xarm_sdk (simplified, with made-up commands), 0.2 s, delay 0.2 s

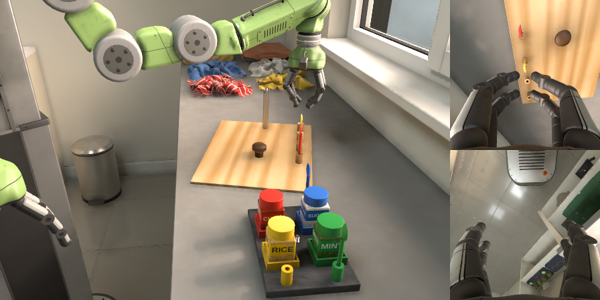R 383 -68 137, 0 0 -100, 0 100 0, 126, tips 18 -74 147, 18 74 147, -18 74 147, -18 -74 147. L 291 701 151, 0 0 -100, -87 -50 0, 18, tips 18 17 147, 18 -17 146, -18 -16 146, -18 16 146. Base. Camera 900 -95 508, -68 57 -46, 65 76 -2
right.set_servo_cartesian([383.0, -67.5, 137.4, -179.9, 0.0, -180.0])
right.set_gripper_position(850)
right.move_thumb(18.4, -73.8, 146.7)
right.move_index(18.4, 73.7, 146.7)
right.move_middle(-18.4, 73.7, 146.7)
right.move_ring(-18.4, -73.6, 146.7)
left.set_servo_cartesian([291.3, 701.5, 151.5, 179.8, -0.1, -60.0])
left.set_gripper_position(119)
left.move_thumb(18.2, 16.9, 146.6)
left.move_index(18.4, -16.8, 146.1)
left.move_middle(-18.4, -16.4, 146.4)
left.move_ring(-18.4, 16.4, 146.3)
base.move(0.0, 0.0, 0.0)

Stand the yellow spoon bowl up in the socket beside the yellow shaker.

right.set_servo_cartesian([383.0, -67.4, 137.4, -179.8, 0.0, -180.0])
left.set_servo_cartesian([292.0, 702.0, 120.5, 179.8, -0.1, -60.0])
left.set_gripper_position(111)
left.move_thumb(18.2, 15.4, 146.6)
left.move_index(18.4, -15.7, 146.0)
left.move_middle(-18.4, -15.5, 146.5)
left.move_ring(-18.4, 16.3, 146.3)
base.move(-0.1, 0.1, 0.0)
